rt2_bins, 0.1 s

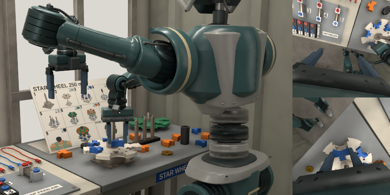R 393 85 110, 0 0 -100, 50 86 0, 47. L 378 300 311, 0 0 -100, 1 -100 0, 110. Base. Camera -675 995 527, 70 -69 -18, -70 -71 1

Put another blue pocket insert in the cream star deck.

0 128 128 124 127 129 129 172 128 128 128 128 128 128 0 128 128 128
